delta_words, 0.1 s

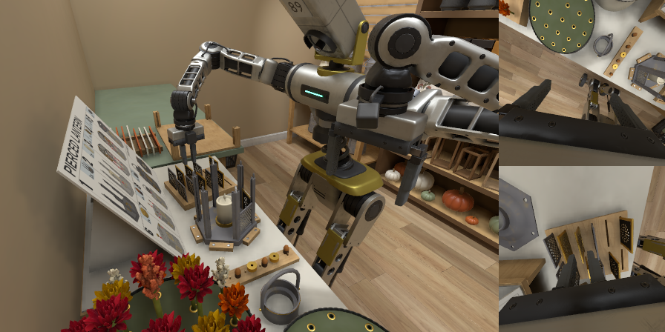R -210 436 838, 0 100 0, 81 0 59, 22. L 188 234 376, 0 100 -1, -67 1 75, 110. Base. Camera 546, 0 48 88, 100 0 0

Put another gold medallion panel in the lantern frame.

R right 1 down 3 tipaway 0
